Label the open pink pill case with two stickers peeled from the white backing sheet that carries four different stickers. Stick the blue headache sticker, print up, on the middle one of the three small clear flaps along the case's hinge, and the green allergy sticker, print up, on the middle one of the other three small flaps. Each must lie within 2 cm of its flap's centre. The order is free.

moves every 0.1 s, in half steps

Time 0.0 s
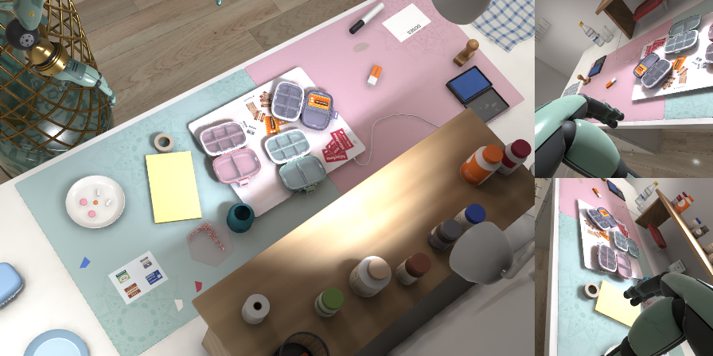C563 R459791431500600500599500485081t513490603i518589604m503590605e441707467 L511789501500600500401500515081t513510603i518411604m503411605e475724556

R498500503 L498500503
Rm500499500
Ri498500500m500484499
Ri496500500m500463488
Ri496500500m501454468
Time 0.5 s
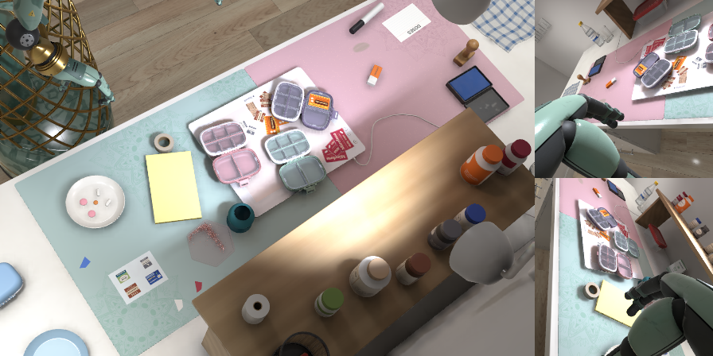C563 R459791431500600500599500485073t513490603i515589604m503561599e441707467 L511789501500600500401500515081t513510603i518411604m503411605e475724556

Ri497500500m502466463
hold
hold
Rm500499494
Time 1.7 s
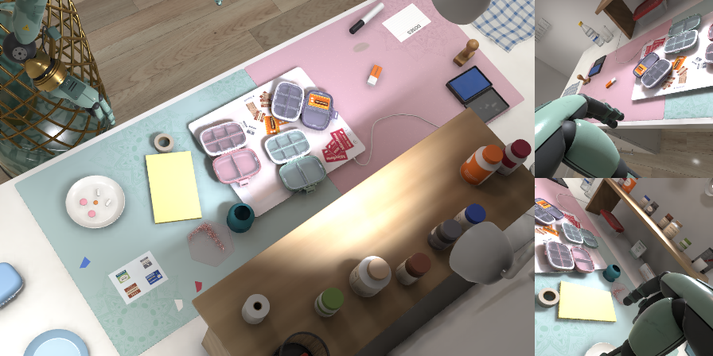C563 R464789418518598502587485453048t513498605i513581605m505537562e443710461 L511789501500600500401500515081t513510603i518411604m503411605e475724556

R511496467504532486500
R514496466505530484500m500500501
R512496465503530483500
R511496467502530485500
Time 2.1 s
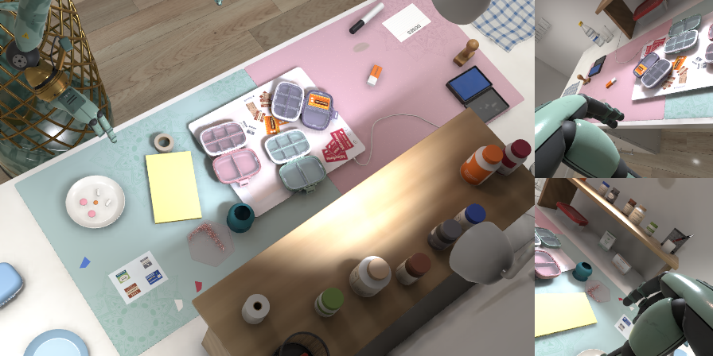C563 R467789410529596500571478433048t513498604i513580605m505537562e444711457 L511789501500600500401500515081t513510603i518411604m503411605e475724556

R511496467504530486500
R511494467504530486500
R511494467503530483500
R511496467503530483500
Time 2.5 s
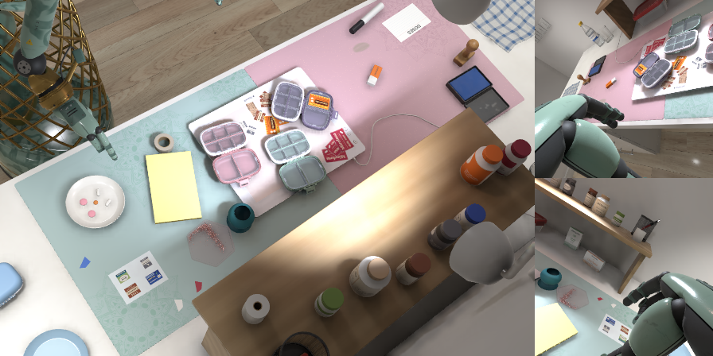C563 R471788402540592495551474418048t513498604i513580605m505537562e445713455 L511789501500600500401500515081t513510603i518411604m503411605e475724556

R514498466504530486500
R514498466504532486500
R513496468503532483500
R511496467503530483500
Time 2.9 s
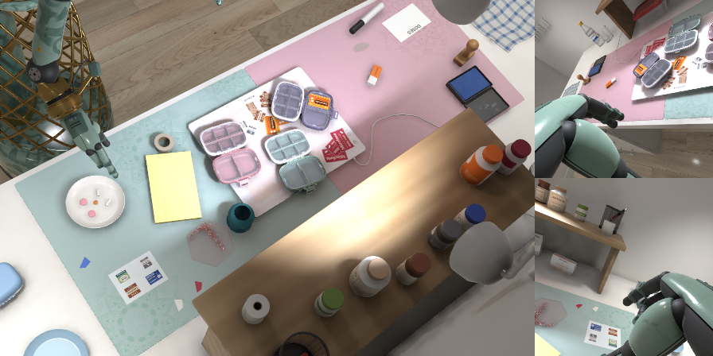C563 R474787393549587488526472408048t513498604i513580605m505537562e448715454 L511789501500600500401500515081t513510603i518411604m503411605e475724556

R511496467504530486500
R513496468504530486500
R514496466502530485500
R512496465504530486500
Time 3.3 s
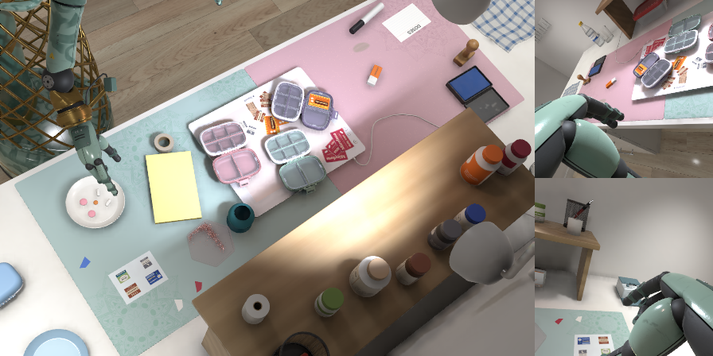C563 R478786385554581479501474403048t513498604i513580605m505537562e451718453 L511789501500600500401500515081t513510603i518411604m503411605e475724556

R513496468505530484500
R513496468503530483500
R513496468502530485500
R513496468504530486500
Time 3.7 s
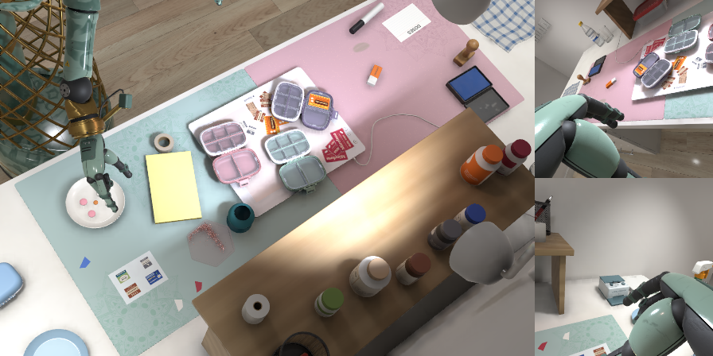C563 R481786377557576468476479405048t513498604i513580605m505537562e456722453 L511789501500600500401500515081t513510603i518411604m503411605e475724556

R514496466504530486500
R514496466504530486500
R513498468503530483500
R513496468503532483500
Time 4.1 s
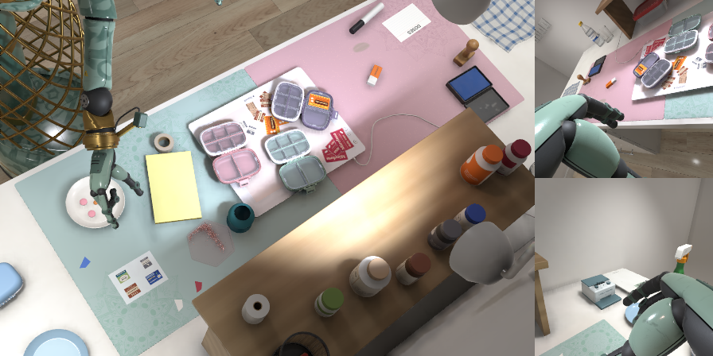C563 R485785368557570457452487413048t513498604i513580605m505537562e461729453 L511789501500600500401500515081t513510603i518411604m503411605e475724556

R513496468504532486500
R514496469504530486500
R514496466502530485500
R516496463501526487500
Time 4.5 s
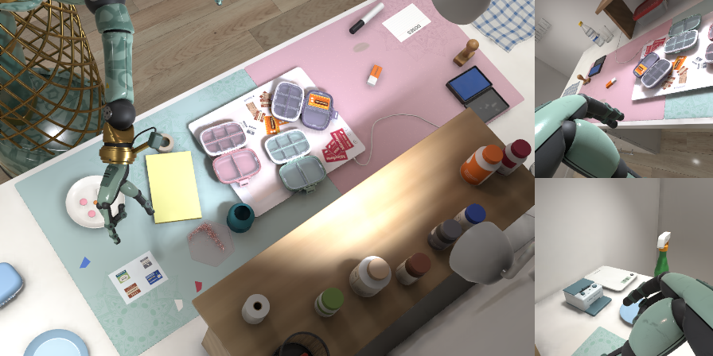C563 R489784360554565447432496427048t513498604i513580605m505537562e466740452 L511789501500600500401500515081t513510603i518411604m503411605e475724556

R517496457502518489500
R517496457501510494500
R513496463
R506496478
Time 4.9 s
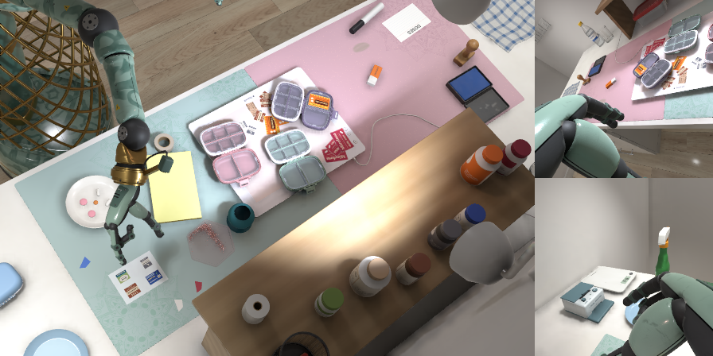C563 R493784350552564444427499432048t513498604i513580605m505537562e464750443 L511789501500600500401500515081t513510603i518411604m503411605e475724556

R500494496
hold
L498500503
R497498505
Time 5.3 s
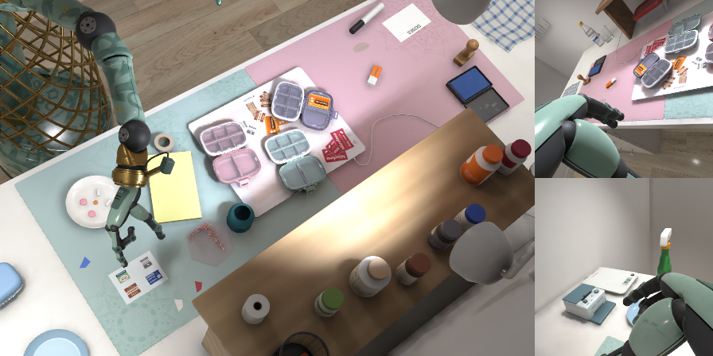C563 R493784350552564444427499431048t513498604i513580605m505537562e463751441 L511789501500600500401500515081t513510603i518411604m503411605e475724556

hold
R495500504
R495506504e495512492 L498506503e503512495
R494516506e495522492 L498518503e503524495
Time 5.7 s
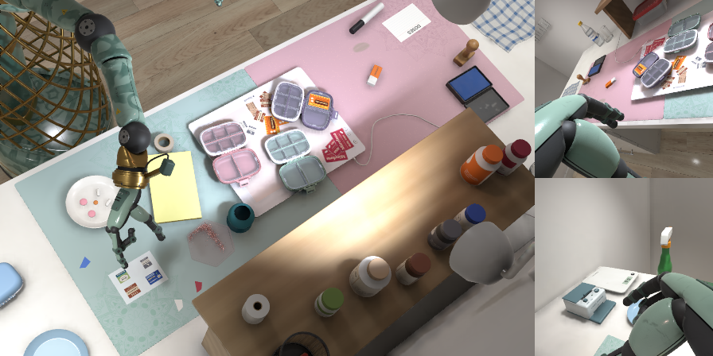C563 R493785349552564444427499431048t513498604i513580605m505537562e463752441 L511790501500600500401500515081t513510603i518411604m503411605e475724556

R494526506e497536493 L498530503e503536495
R497536505e497548493 L498540503e503544495
R497546505e497554493 L498548503e506548494
R495548504e499554495 L496550502e506548494
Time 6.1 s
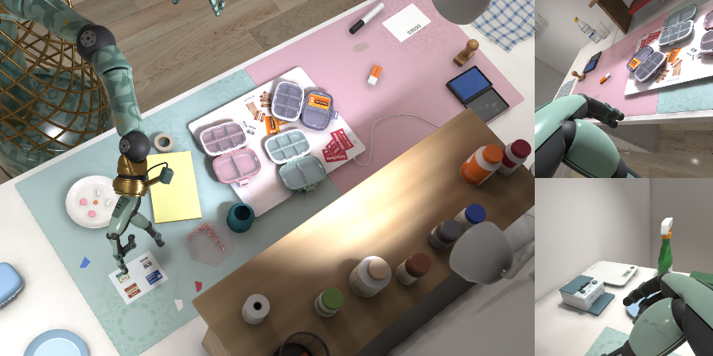C563 R493795349552564444427499431048t513498604i513580605m505537562e463760441 L511800501500600500401500515081t513510603i518411604m503411605e475733556

R494542506e497548493 L496544502e504546493
R494540506e497548493 L498542503e503546495
R496536507e497548493 L498538503e502544497
R497536505e497548493 L498538503e502544497
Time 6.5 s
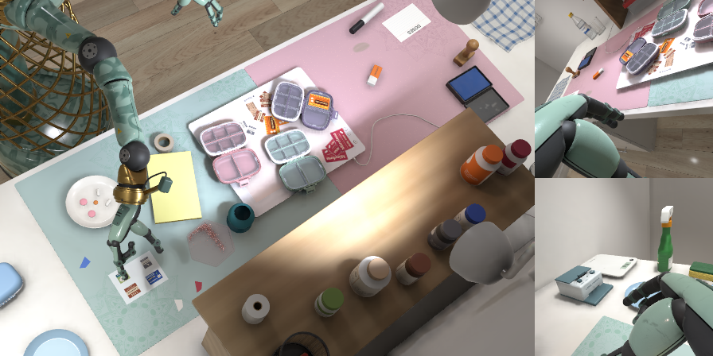C563 R493804349552564444427499431048t513498604i513580605m505537562e463769441 L511809501500600500401500515081t513510603i518411604m503411605e475742556

R497538505e497548493 L498538503e503546495
R495540504e497548493 L498540503e503546495
R495538504e497548493 L499540502e503546495
R497536505e498548496 L497540501e503546495
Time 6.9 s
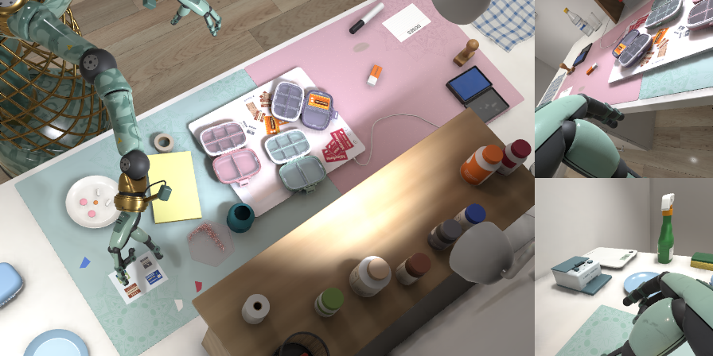C563 R493813349552564444427499431048t513498604i513580605m505537562e463778440 L511819501500600500401500515081t513510603i518411604m503411605e475751556

R496536507e498546496 L496538502e502544497
R494540506e498548496 L498540503e502546497
R495540504e497552493 L498542503e502548497
R497540505e497552493 L498544503e503548495
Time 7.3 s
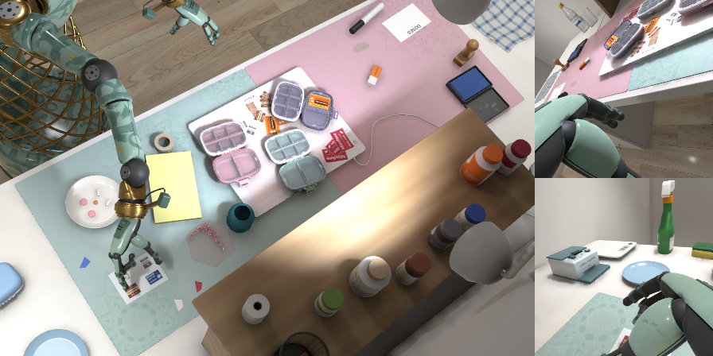C563 R493823349552564444427499431048t513498604i513580605m505537562e463788441 L511828501500600500401500515081t513510603i518411604m503411605e475760556

R497538505e497548493 L498538503e502546497
R495528504e496542495 L498528503e501542498
R495516504e496530495 L497518501e501530498
hold
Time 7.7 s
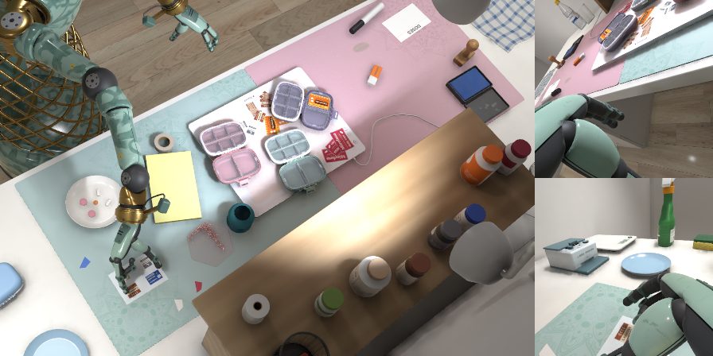C563 R493828349552564444427499431048t513498604i513580605m505537562e463795441 L511833501500600500401500515081t513510603i518411604m503411605e474768556

hold
L498500503
hold
hold
R498510503
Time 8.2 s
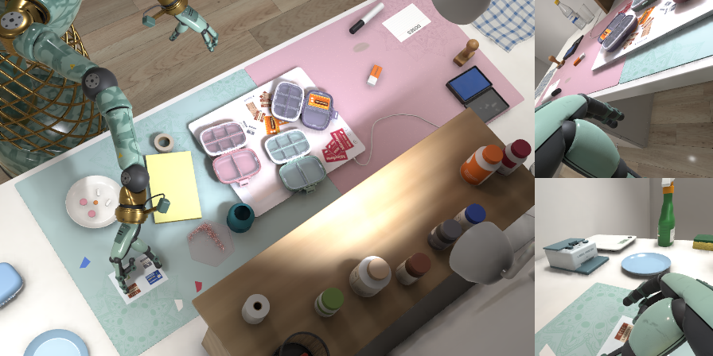C563 R493828349552564444427499431048t513498604i513580605m505537562e463795441 L511833501500600500401500515081t513510603i518411604m503411605e475768556

R498522503
R498526503500502500500
R498524503
R495516504
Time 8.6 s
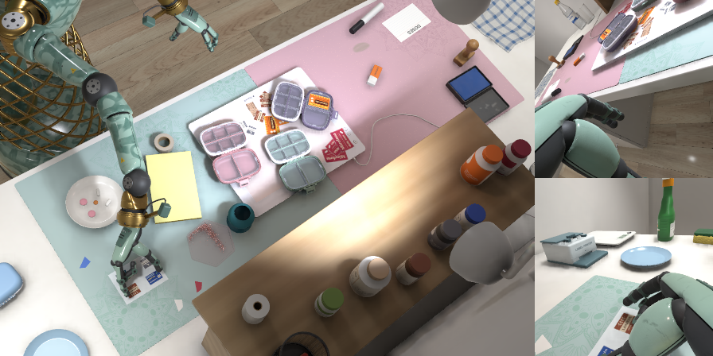C563 R493834349552564443427499432048t513498604i513580605m505537562e463799440 L511833501500600500401500515081t513510603i518411604m503411605e475768556

R497508505
R497504505
R495506504
R495506504
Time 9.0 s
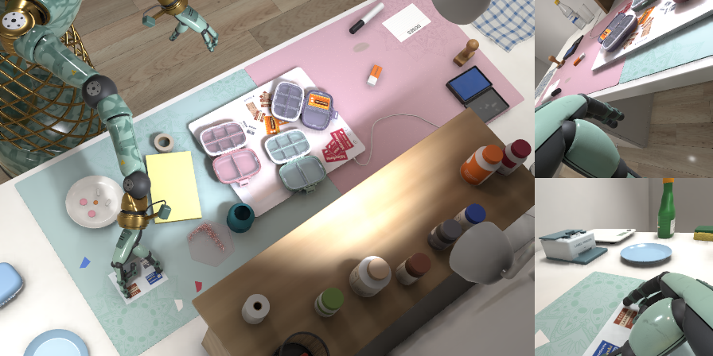C563 R493835349552564443427499432048t513498604i513580605m505537562e463801439 L511833501500600500401500515081t513510603i518411604m503411605e475768556

R495504504
hold
hold
Rt499501500
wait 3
R497500505
hold
R495502504
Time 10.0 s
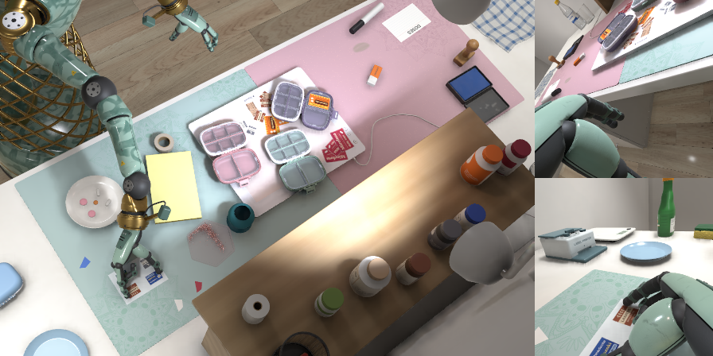C563 R493836349552564443427499432047t514498604i513580605m505537562e462801439 L511833501500600500401500515081t513510603i518411604m503411605e475768556

R495502504
R494500506
R491500511499504502500
R491502515499506502500t497501500i499500500
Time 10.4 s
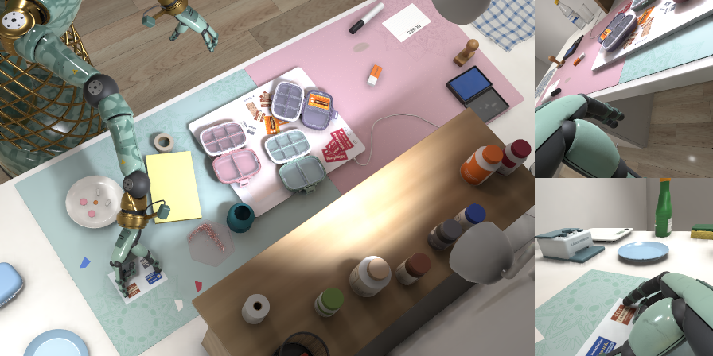C563 R493836350551564442425499433047t515498604i513580605m505537562e463801440 L511833501500600500401500515081t513510603i518411604m503411605e475768556

R489502519500506500500
R488500516500506500500
hold
Rt496501500
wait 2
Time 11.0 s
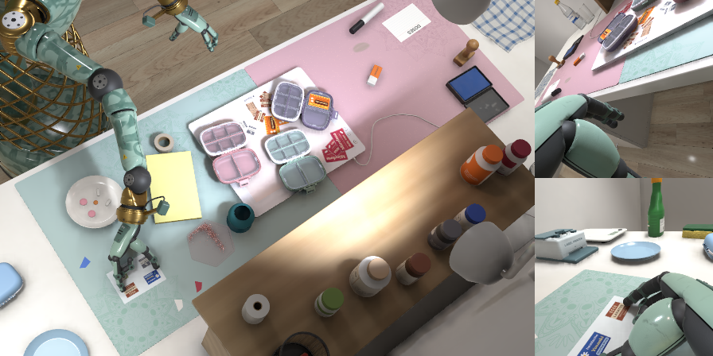C563 R491836352549564441423499436048t514498604i513580605m505537562e465800443 L511833501500600500401500515081t513510603i518411604m503411605e475768556

R498498503
R496494502t496501500
R497492498502496501500t496501500
R500492493502494501500
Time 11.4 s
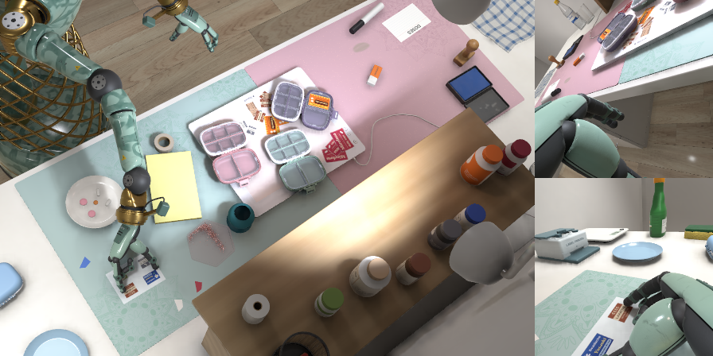C563 R492836351550565442425499434047t511499604i512580605m505537562e465799443 L511833501500600500401500515081t513510603i518411604m503411605e475768556

R501494491
R500498493t501499500
R498500499t502499500
R498502503
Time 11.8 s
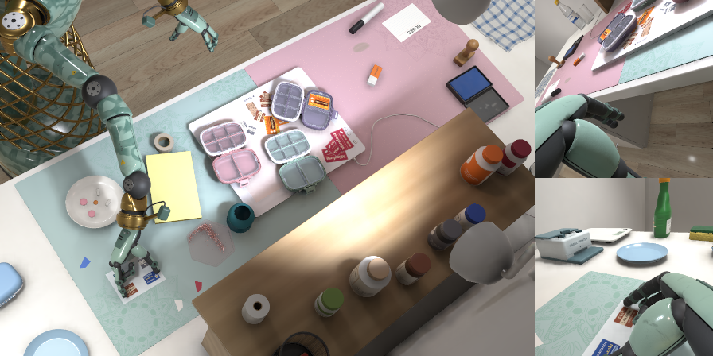C563 R492836349550565443425499434047t512499604i512580605m505537562e463800439 L511833501500600500401500515081t513510603i518411604m503411605e475768556

R497504505
R495504504t501500500
hold
hold
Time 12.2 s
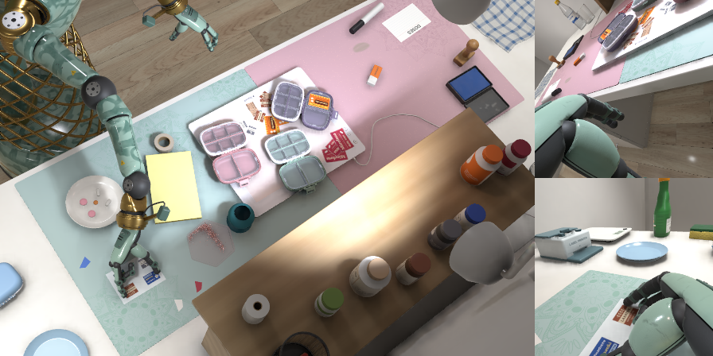C563 R492836349550565443425499434047t514498605i512580605m505537562e462801439 L511833501500600500401500515081t513510603i518411604m503411605e475768556

R498502503
R498506503
R495508504
R496508502t498500500i500499500
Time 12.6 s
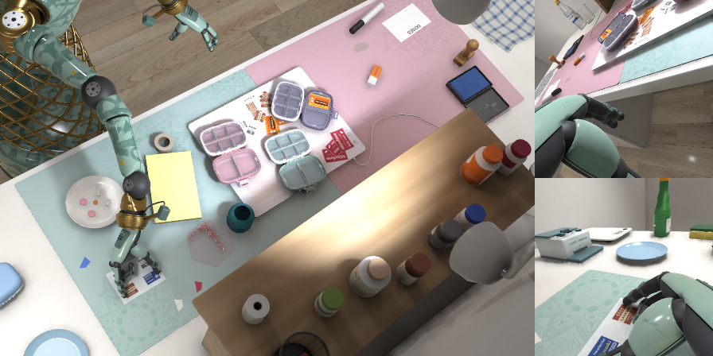C563 R492837349550565443425499434047t516499605i514581606m505537562e462802439 L511833501500600500401500515081t513510603i518411604m503411605e475768556

R496510502
hold
R499510502t496500500i498499500
Rt495500500
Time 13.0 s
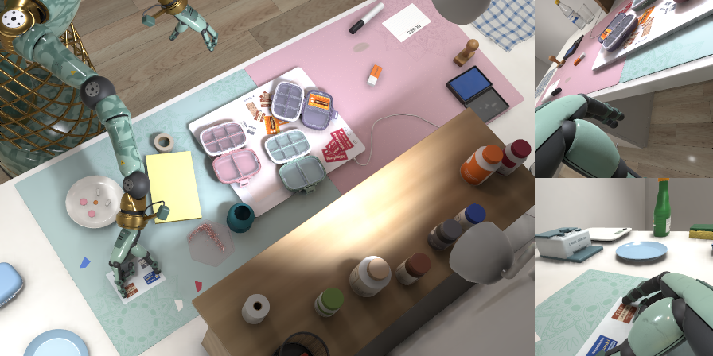C563 R492837350550564442425499434047t517499605i515581605m505537562e462802439 L510833502500600500401500515081t513510603i518411604m503411605e475768556

R497510501t494500500
Ri497499499
Rt493499499
Rt494503500i497495500
Rt495505500
R497512501t496504501i498492501
Rt496509501i498488501m500500497
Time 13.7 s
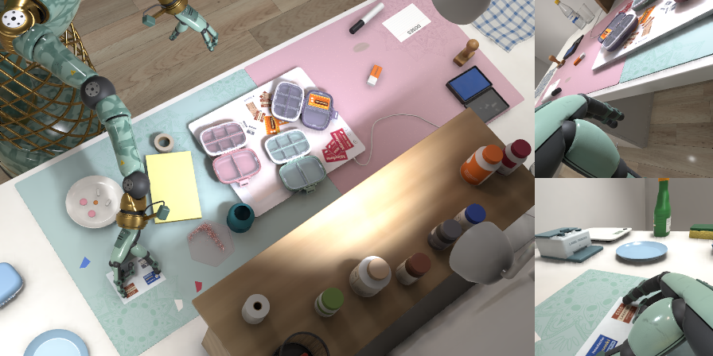C563 R492837350550564442425499434048t517499605i515581605m505537562e462802439 L510833502500600500401500515081t513510603i518411604m503411605e475769556

Ri498487501
R500514500502500501500
Rt495507500m500500497
hold
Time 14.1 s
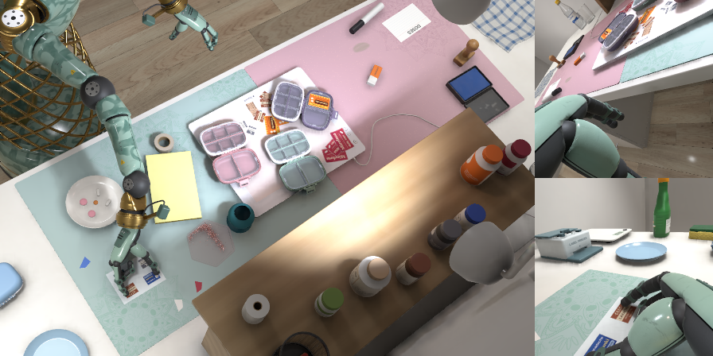C563 R492837350550564442425498434042t518502605i515577606m505537559e462803439 L510833502500600500401500515081t513510603i518411604m503411605e475769556

hold
R497514501m500500497
R495512504503502499500
R492510509503506499500
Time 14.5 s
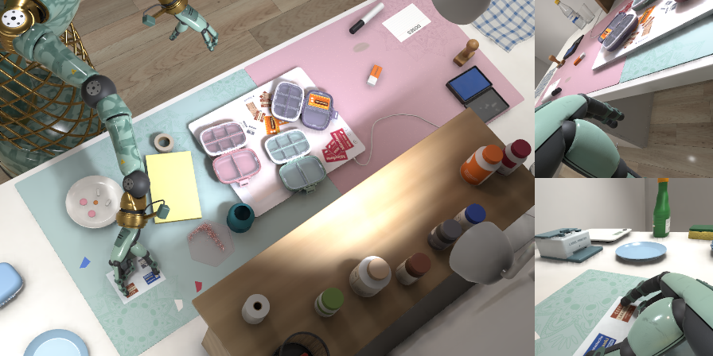C563 R492837350550564442425498434042t519503605i516577606m505537556e463802440 L511833502500600500401500515081t513510603i518411604m503411605e475769556

R489510514503508499500m500500498
R489510514503508499500
hold
Rm500501499
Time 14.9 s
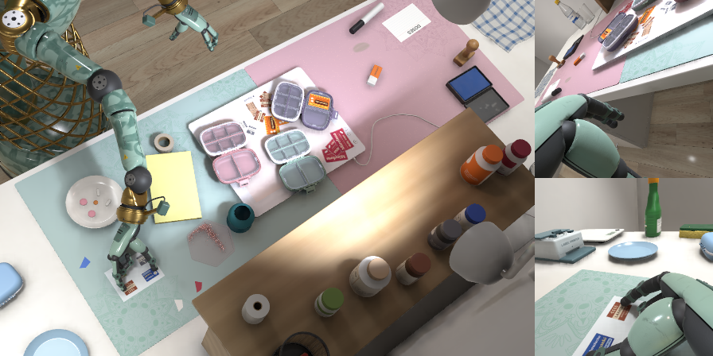C563 R491837352548564440422499437042t518503605i516577606m505537554e465802443 L511833502500600500401500515081t513510603i518411604m503411605e475768556

hold
hold
hold
R496512502
hold
R495514501
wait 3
R497514501t495510500i497487500
Rt495511500i497486500
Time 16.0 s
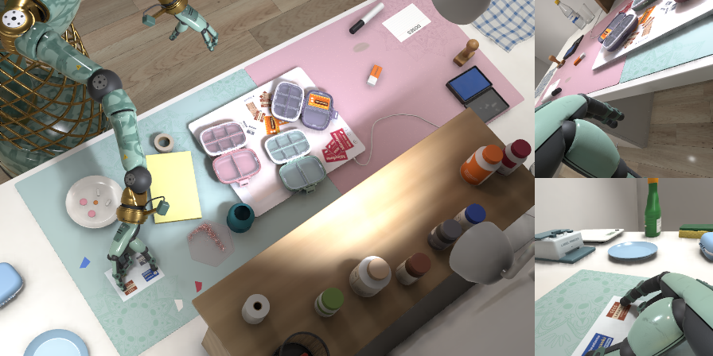C563 R491837352548564439422498437042t519502605i517577606m505538553e465802443 L510833502500600500401500515081t513510603i518411604m503411605e475768556

hold
hold
R496514500
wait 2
Rt494513500i497484499
hold
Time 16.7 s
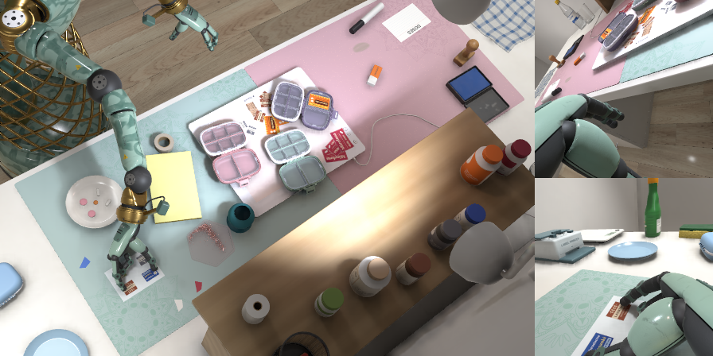C563 R491837352548564439422498437042t519502605i517577606m505538553e465802443 L511833502500600500401500515081t513510603i518411604m503411605e475768556

hold
R497516501
Rt494504500i497489500
Rt494499500i497493500
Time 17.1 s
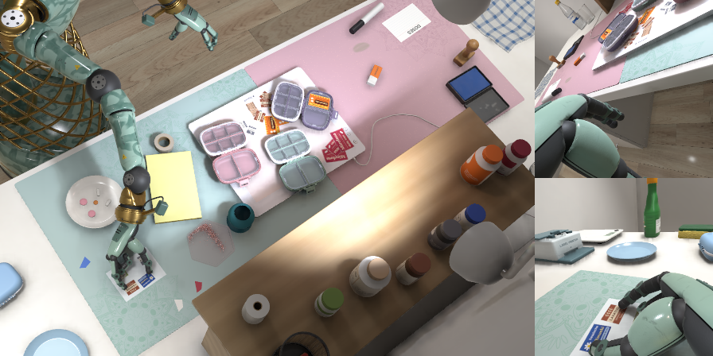C563 R490837352548564439422498437030t519512605i517571606m505538553e465802443 L510833502500600500401500515081t513510603i518411604m503411605e475769556

R500516500t494494500i496498500
Rt494493500i496501500m500500501
Rt494493500i496502500m500499502
R498514499t494493500i496502500m500499503
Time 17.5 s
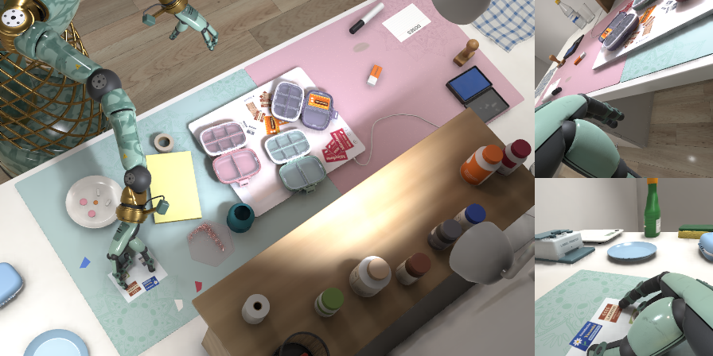C563 R490837353548564439422498437034t519508605i516572606m505537554e465802443 L511833502500600500401500515081t513510603i518411604m503411605e475769556

R499510497t494498500i496500500m500499504
R499502497t494498499
R497496498t495499499i497497499m500500503
R496492500501494505500
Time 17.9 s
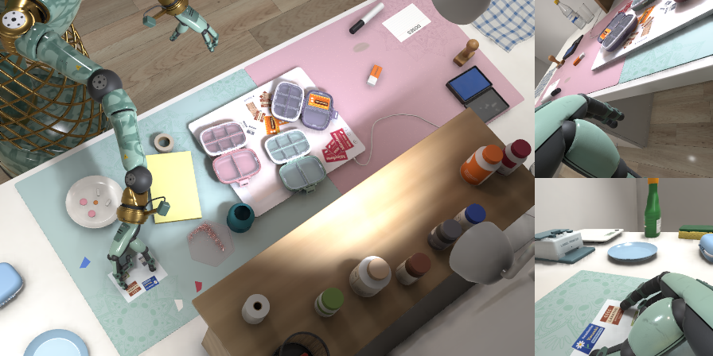C563 R491836352547565440422498437036t515505605i514571605m505536558e465801443 L511834501500600500401500515081t513510603i518411604m503411605e475769556

R496488502498482511500t497499500i499502500m500500502
R495486504497474517500t497498500i499504500m500500504
R494486506496472518500i500504500
R495490504496476514500
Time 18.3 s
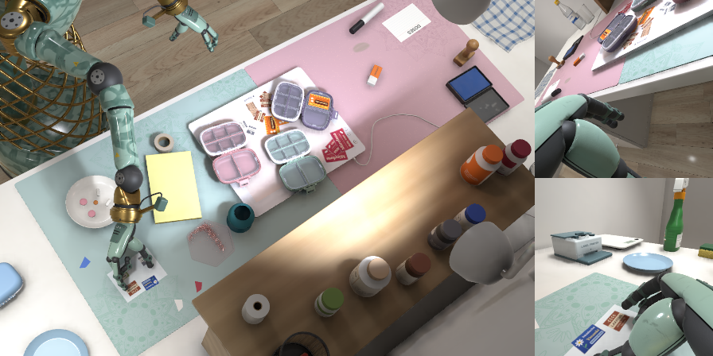C563 R490834352549570448437488424039t513504605i513575605m505536562e465795444 L511833501500600500401500515081t513510603i518411604m503411605e475768556

hold
R498500503499498502500
R498500503
hold
hold
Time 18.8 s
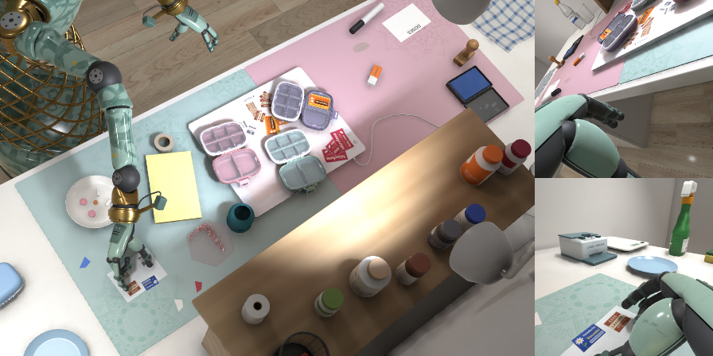C563 R490834352550570449439486422040t512503605i513575605m505537563e465793444 L511833501500600500401500515081t513510603i518411604m503411605e475768556

Rt507504501i500505499m500500502
Rt531521498i502519495m499503517
Rt546542486i505530489m498532541
Rt538559470i507534482m498577530
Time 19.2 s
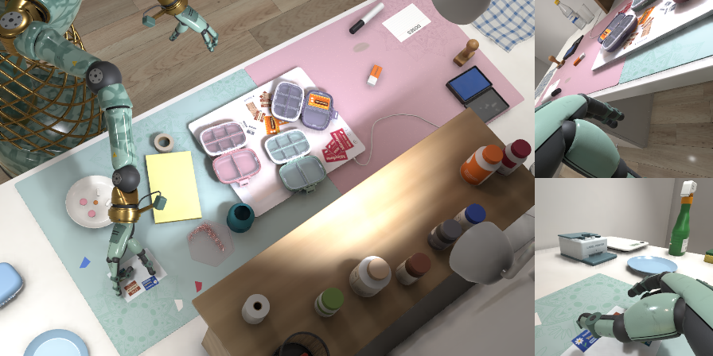C563 R490834352550570449439486422032t553531599i516599598m504552597e465793444 L511833501500600500401500515081t513510603i518411604m503411605e475768556

Rt507563461i507523485m499583505
Rt488546469m500556485
Rt489522484i503506494
Rt494507496i499499502m500503498
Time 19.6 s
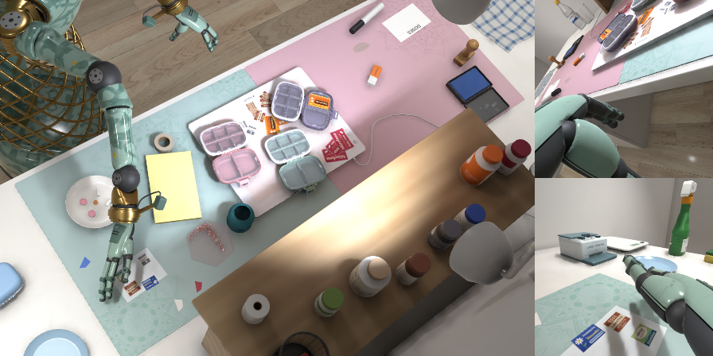C563 R490834352550570449439486422024t552584563i522617585m503624591e465794444 L511833501500600500401500515081t513510603i518411604m503411605e475768556

Rt496493505i494477517m500474513
Rt491481511i492448523m500436509
Rt483469509i494438516m501421477
Rt474463499i499447503m502444462
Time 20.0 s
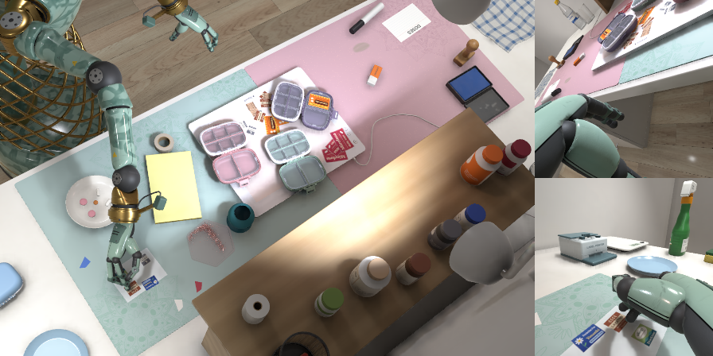C563 R490834352550570449439486422000t538562574i513562608m504547588e465794444 L511833501500600500401500515081t513510603i518411604m503411605e475768556

Rt478471495m501477468
Rt485483495i501488497m501496487
Rt493492498i500496499m500498494
Rt498498498i500497499m500500495
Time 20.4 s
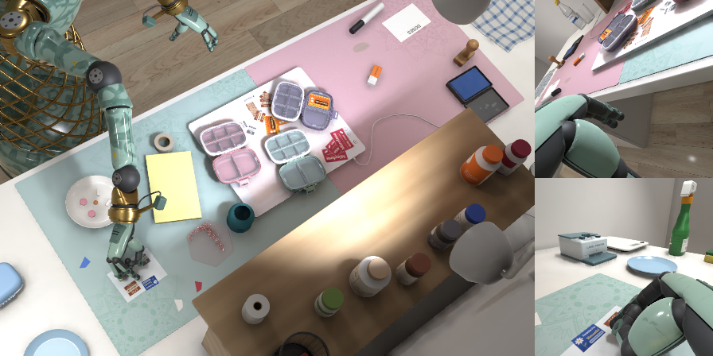C563 R490834352550570449439486422000t519539569i515542605m505536565e465794444 L511833501500600500401500515081t513510603i518411604m503411605e475768556

R496496502500490504500t498498499
R496492502501476510500
R496490502503468511500
R495490504504468512500
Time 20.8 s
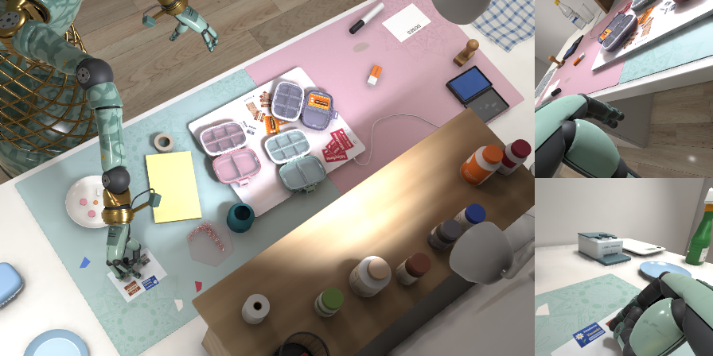C563 R490833352553575460455484412000t518538568i515540604m505537562e461787441 L511833501500600500401500515081t513510603i518411604m503411605e475768556

R494492506503468514500
R497492505502466513500
R497494505502466513500
R496494507502468513500
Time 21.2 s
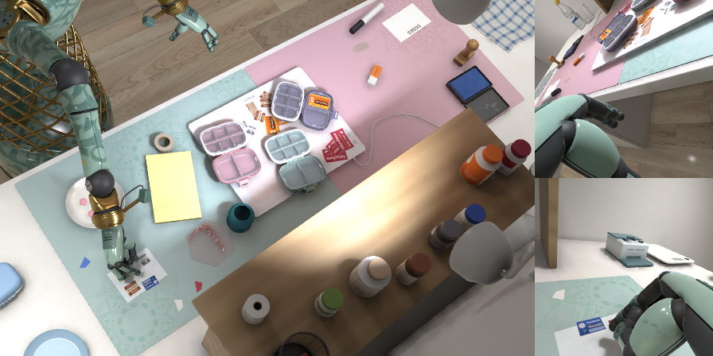C563 R490832353553580473478482404000t518538568i515540604m505537562e450779433 L511833501500600500401500515081t513510603i518411604m503411605e475768556

R495496509499470513500
R497498510496470514500
R497500510492472516500
R497500510489474519500
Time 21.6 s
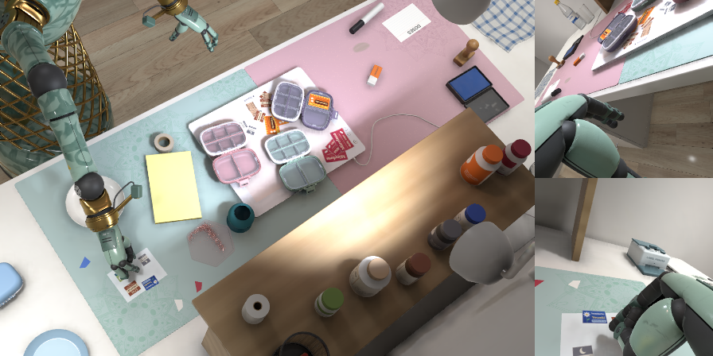C563 R489832355547586482505477403000t518538568i515540604m505537562e441777428 L511833501500600500401500515081t513510603i518411604m503411605e475768556

R499502509486476519500
R498504508486476519500
R498504508486474519500
R498504508484474518500
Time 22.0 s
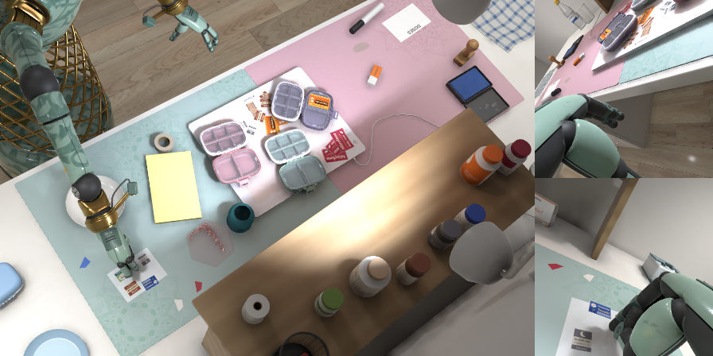C563 R489833356537591480528469409000t518538568i515540604m505537562e437778426 L511833501500600500401500515081t513510603i518411604m503411605e475768556

R499506506485478517500
R499510506488480516500
R499510506493486512500
R497508505
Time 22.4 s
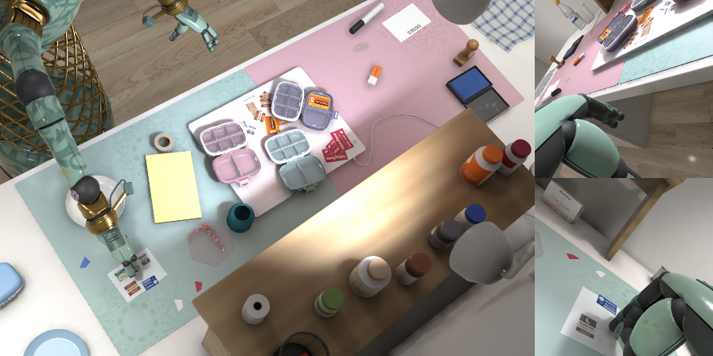C563 R489836356530593478543466416000t518538568i515540604m505537562e435779425 L511833501500600500401500515081t513510603i518411604m503411605e475768556

R497506505
hold
Ri500499500
hold
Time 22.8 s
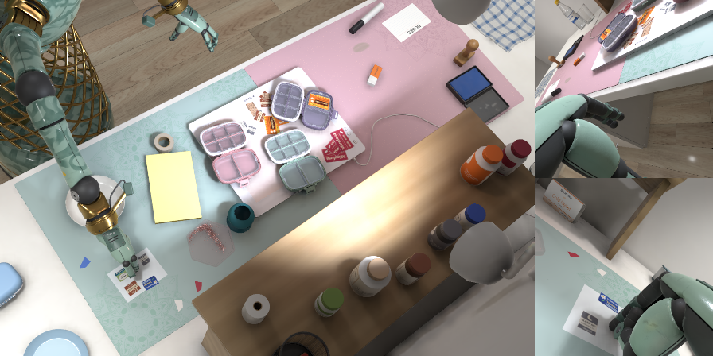C563 R489836356530593478542466416000t518538568i515540605m505537562e436779425 L511833501500600500401500515081t513510603i518411604m503411605e475768556

hold
Ri500501500
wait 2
R497500505
R495500509
